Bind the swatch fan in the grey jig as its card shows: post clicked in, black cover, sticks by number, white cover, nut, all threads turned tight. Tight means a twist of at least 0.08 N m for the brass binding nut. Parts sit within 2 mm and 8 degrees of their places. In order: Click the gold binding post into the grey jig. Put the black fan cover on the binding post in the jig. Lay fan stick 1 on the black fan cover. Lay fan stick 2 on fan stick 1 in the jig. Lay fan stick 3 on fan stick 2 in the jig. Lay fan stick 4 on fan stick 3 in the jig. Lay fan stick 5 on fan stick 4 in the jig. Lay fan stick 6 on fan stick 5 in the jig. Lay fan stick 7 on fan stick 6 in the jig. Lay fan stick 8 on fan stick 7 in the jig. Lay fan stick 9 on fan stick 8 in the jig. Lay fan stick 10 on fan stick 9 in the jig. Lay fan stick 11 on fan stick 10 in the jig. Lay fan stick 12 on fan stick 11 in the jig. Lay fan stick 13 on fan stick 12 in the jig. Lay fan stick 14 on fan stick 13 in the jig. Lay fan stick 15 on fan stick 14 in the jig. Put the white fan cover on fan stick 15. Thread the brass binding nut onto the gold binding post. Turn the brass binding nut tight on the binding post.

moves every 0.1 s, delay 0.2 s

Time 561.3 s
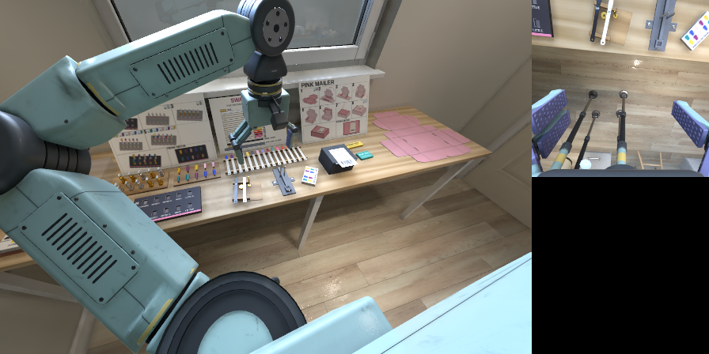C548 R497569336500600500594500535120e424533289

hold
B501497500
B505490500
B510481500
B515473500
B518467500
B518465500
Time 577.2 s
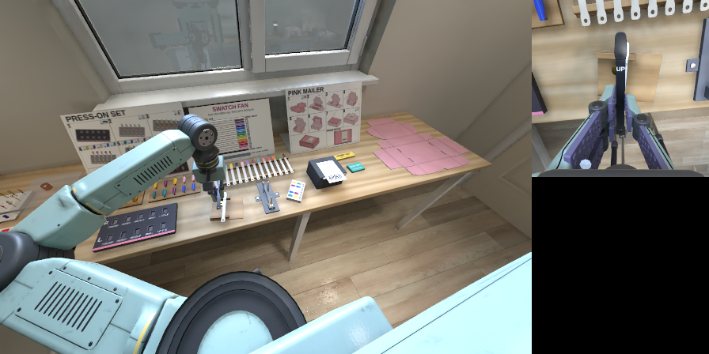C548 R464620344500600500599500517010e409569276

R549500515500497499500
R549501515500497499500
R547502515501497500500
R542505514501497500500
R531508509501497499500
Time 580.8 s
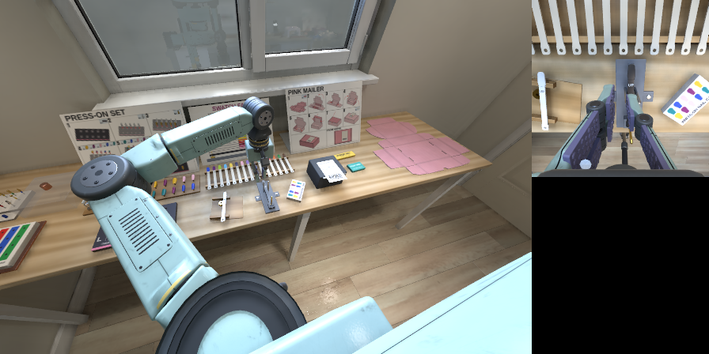C548 R493620367500600500596500527014e427567306

R472513534
R479522526
R487529517
R494527508
R498520502
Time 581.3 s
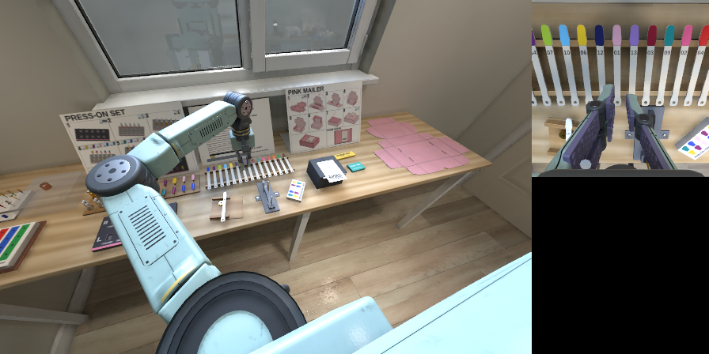C548 R478625385500600499596500527014e429570310

R500510500
R501504500501499500500
hold
R500500500
hold
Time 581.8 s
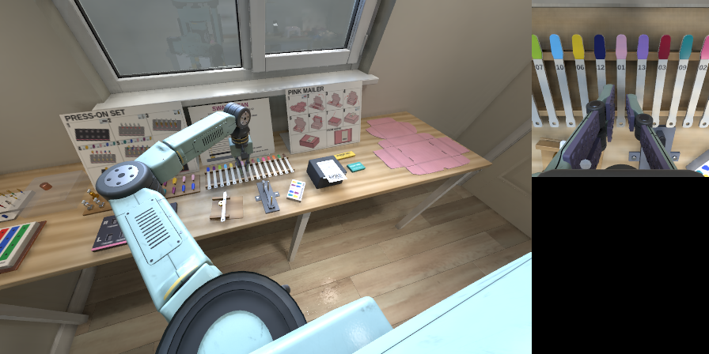C548 R476634387500600500596500528014e429574310

R501502500
R501503500
R501505500
R500506500
R500508499
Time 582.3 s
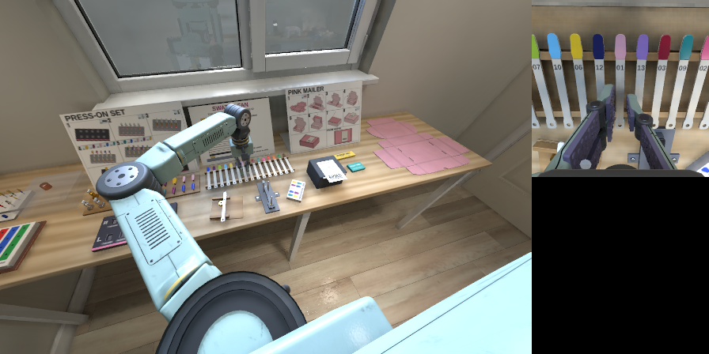C548 R476635387500600500596500528014e429574310

R500508499
hold
hold
hold
R500500500500500500492
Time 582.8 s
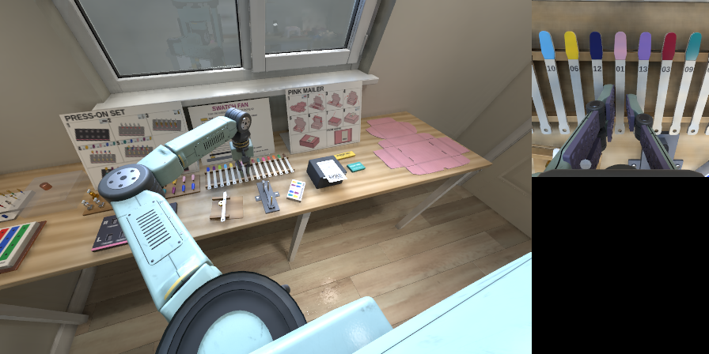C548 R476638387500600500596500528014e429576310

hold
hold
hold
hold
hold
R500496501
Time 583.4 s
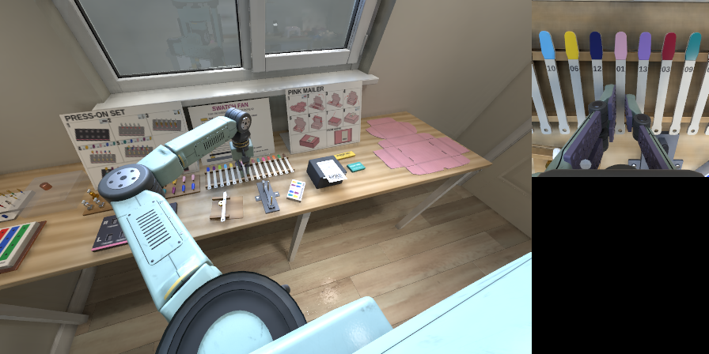C548 R476638387500600500596500528010e429576310

R500487501
R501475499
R501464498
R506462493
R513468483
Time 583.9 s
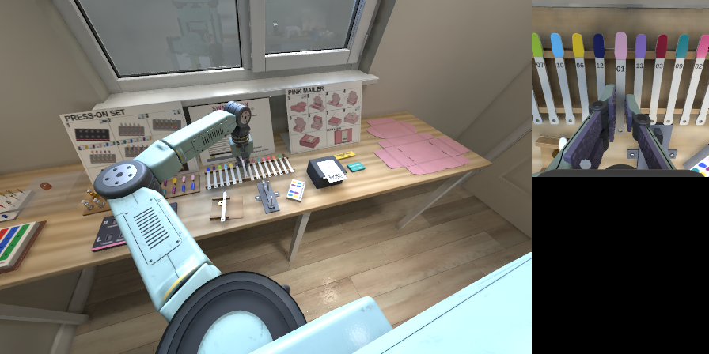C548 R477628387500600501596500528010e429571310

R522480473e496494495
R528491466e495498494
R530499463e495498494
R532500460e497497496
R531501462e498500498
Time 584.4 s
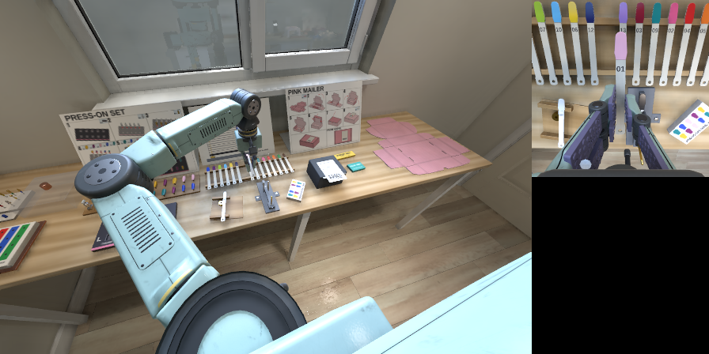C548 R487619375500600501596500528010e427566307

R529504465
R523508472
R514511482
R506510492
hold
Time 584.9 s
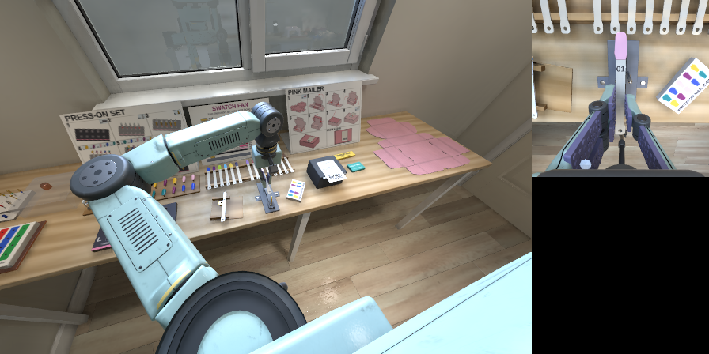C548 R501622357500600501596500528010e427567306

R501501500
hold
hold
R500502500
R500504500
R500507500
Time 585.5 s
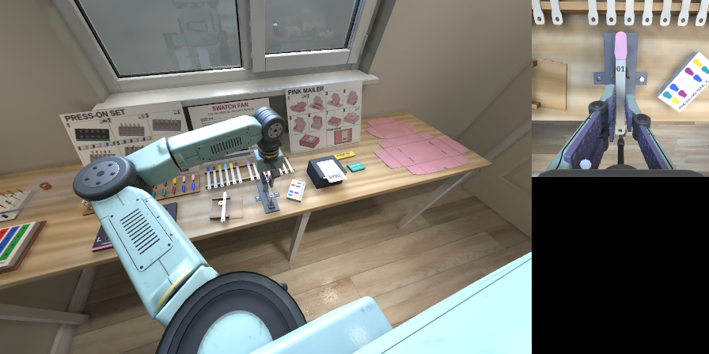C548 R502623356500600500596500528010e427567307

R500511499
R500519499
R500524500
R500522500
R500515500
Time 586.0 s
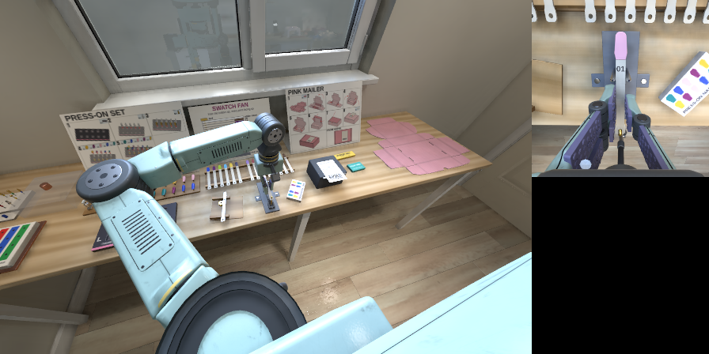C548 R502630356500600500596500528010e426571307

R500508500
hold
hold
hold
R500500500500500500510
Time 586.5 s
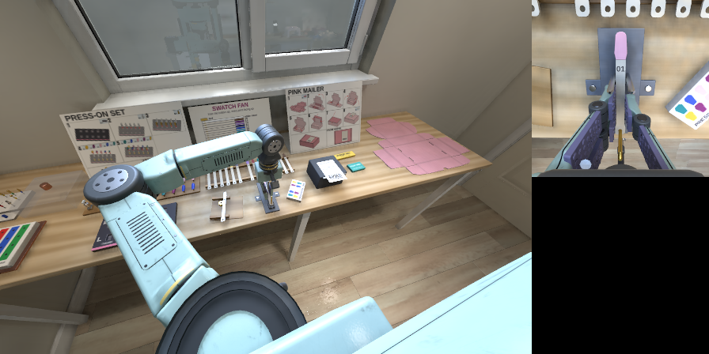C548 R502635356500600500596500528010e426573307

R500500500500500500504
R500494500
R500485500
R500475501
R500469503
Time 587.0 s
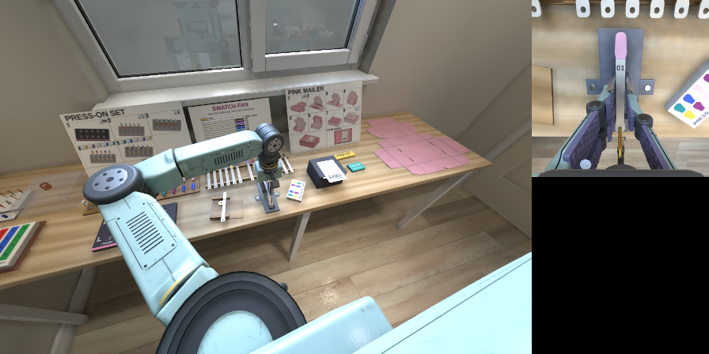C548 R502634356500600500596500528014e426573307

R500471513
R499480528
R499490542
R499496551
R499502555
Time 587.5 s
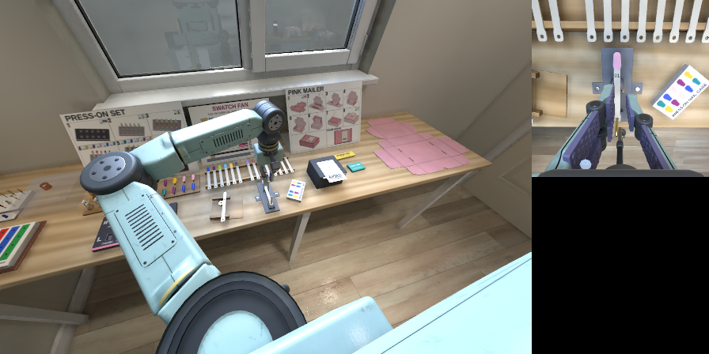C548 R502620367500600500596500528014e431566311

R499507555
R499516547
R499526535
R499531522
R500527509
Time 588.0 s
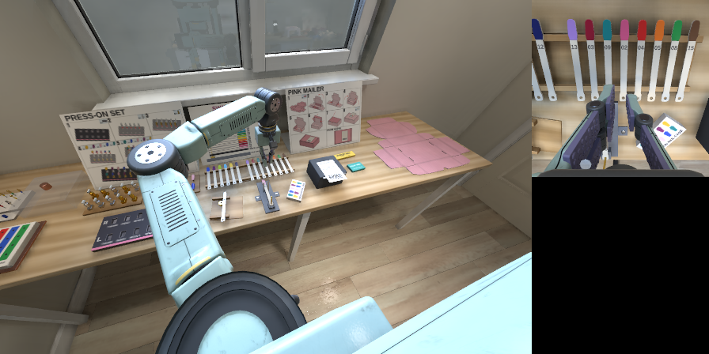C548 R501624391500600499596500528014e442567321

R500518502
hold
R500502500
hold
hold
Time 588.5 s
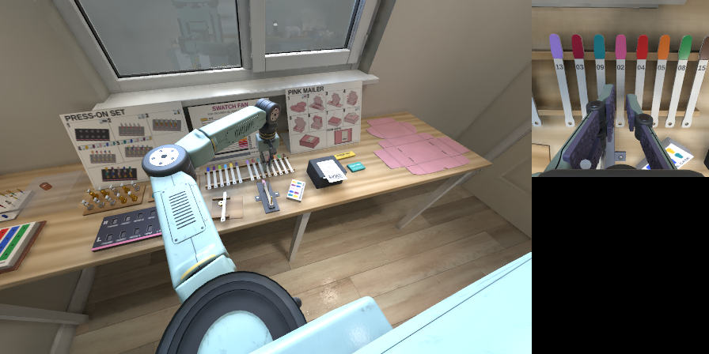C548 R501634395500600500596500528014e445573323

R500505499
R500509499
R500510500
R500508500
R500505500
hold
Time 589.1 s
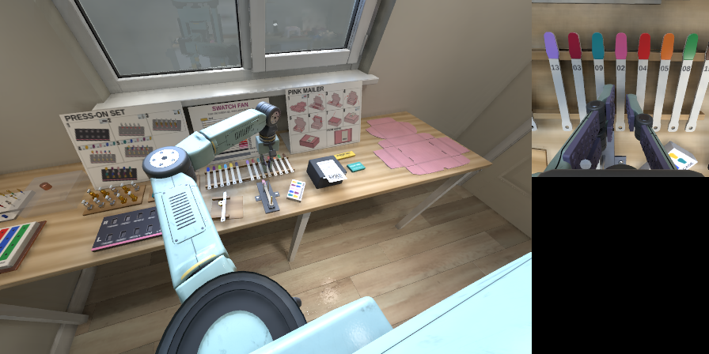C548 R501637394500600500596500528014e445575323

hold
hold
R500499500500500500492
hold
hold
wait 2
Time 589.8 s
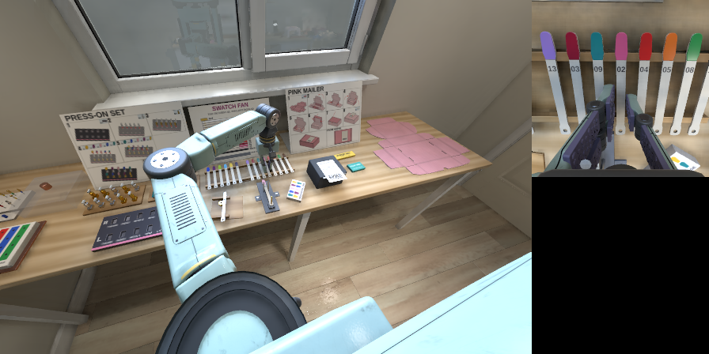C548 R501638394500600500596500528014e445575323

hold
hold
hold
hold
hold
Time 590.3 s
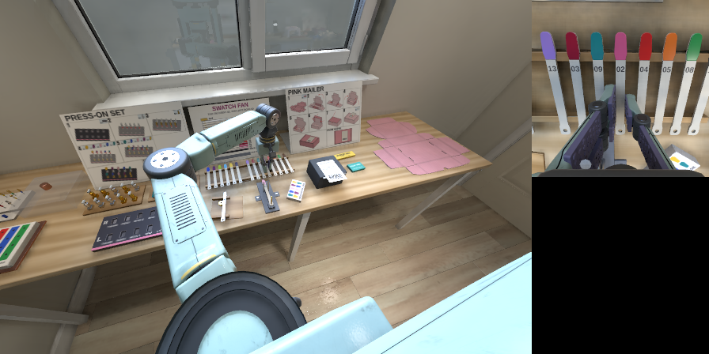C548 R501638394500600500596500528010e445575323

R500496500
R500488500
R500476500
R500465498
R500463491e497484497
R501468481e491489493
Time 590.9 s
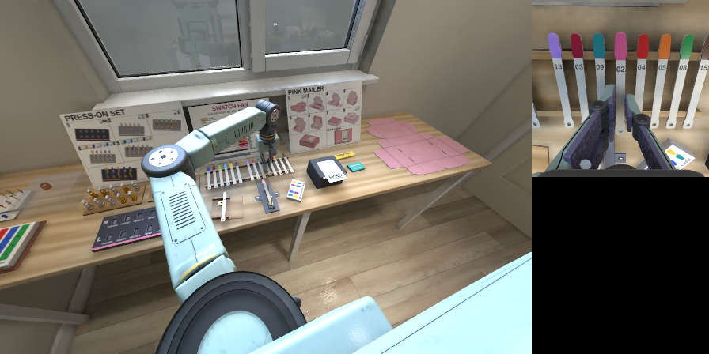C548 R501631394500600500596500528010e445570323

R501479470e483492487
R500490459e477495482
R500498452e476497480
R501500450
R501501453
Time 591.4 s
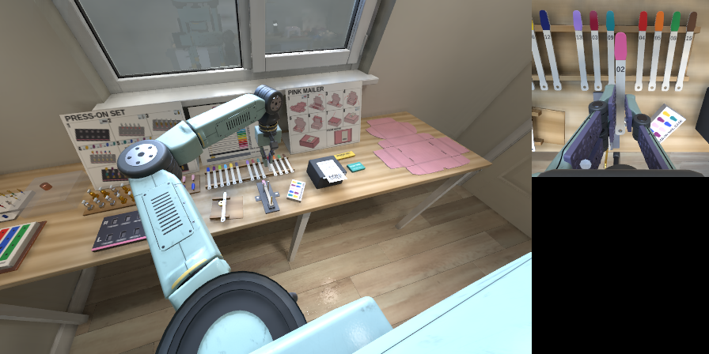C548 R501619379500600501596500528010e435566315

R501504456
R501508466
R500511480
R500511490
hold
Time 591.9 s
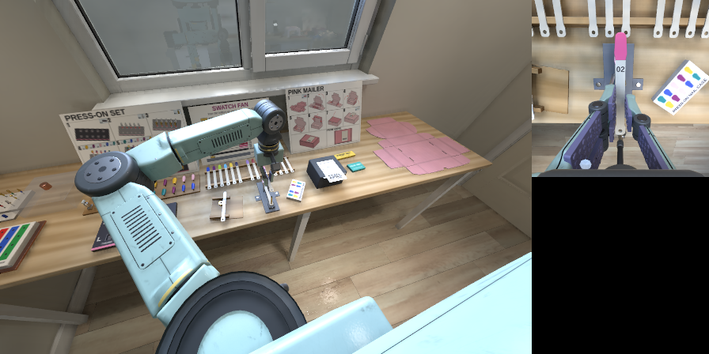C548 R502620359500600501596500528010e428566307

hold
hold
R500501500
R500504500
R500507500
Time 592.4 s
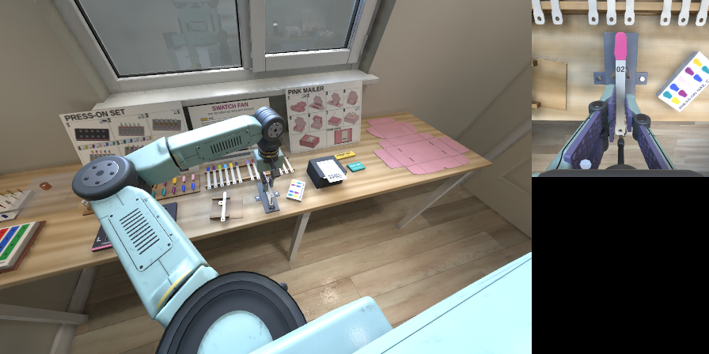C548 R502623356500600500596500528010e427567306

R500511500
R500518500
R500523500
R500520500
R500515500
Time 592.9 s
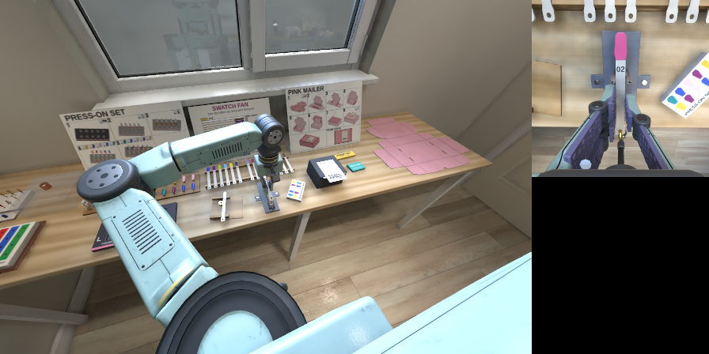C548 R502631356500600500596500528010e426571307

R500507500
hold
hold
R500500500500501500510
R500500500500501500504
R500498500500500500500
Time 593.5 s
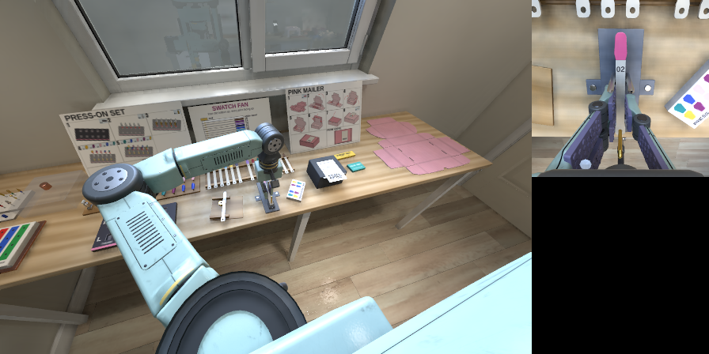C548 R502635356500600500596500528010e426573307

R500490500
R500481500
R499473502
R497470507
R493477519
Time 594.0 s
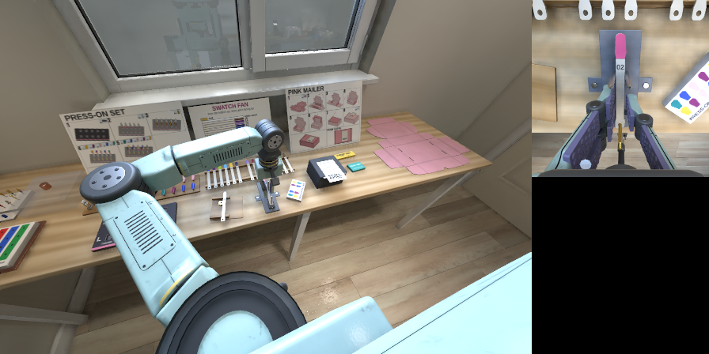C548 R502629356500600500596500527014e426569307

R488485533
R484493544
R481499548
R481505550
R482512548
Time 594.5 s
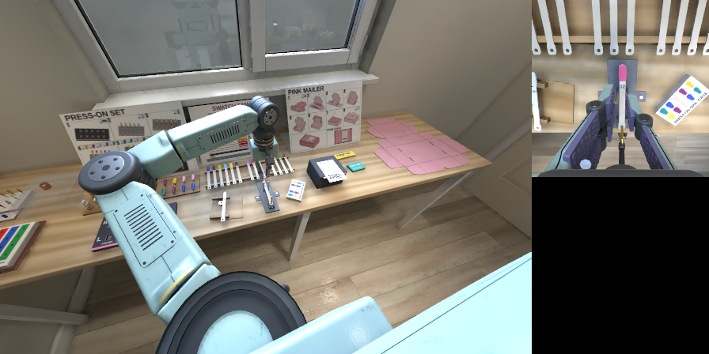C548 R497620369500600500596500527014e429566309

R486522537
R491529524
R495528512
R498521504
R500513500
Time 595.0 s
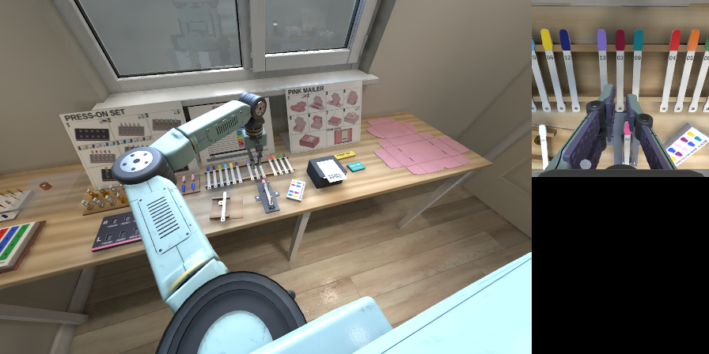C548 R489628390500600499596500527014e437570317

hold
hold
hold
R500504500
R500508499
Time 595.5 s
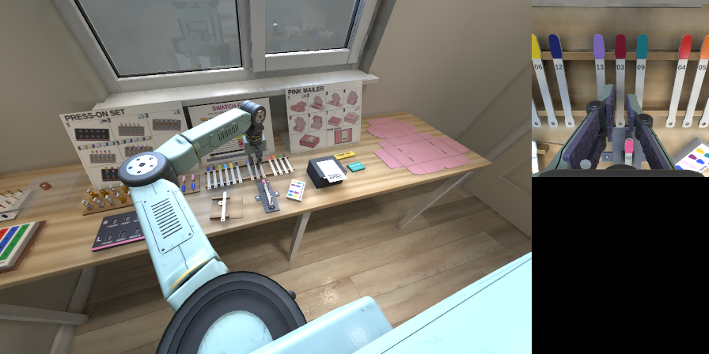C548 R489634391500600500596500527014e437573317

R501510499
R500509500
R500505500
R500502500
hold
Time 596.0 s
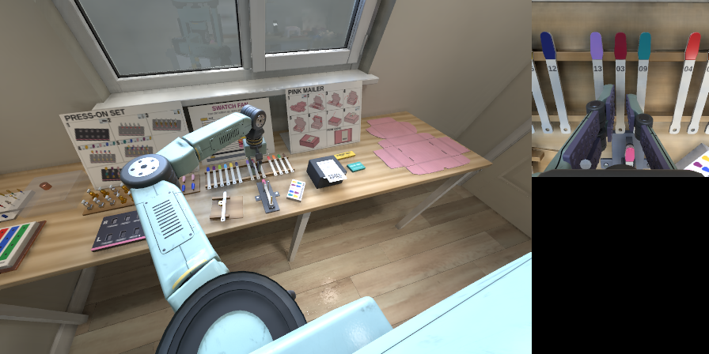C548 R489638391500600500596500527014e436575317

hold
R500500500500500500492
hold
hold
hold
hold
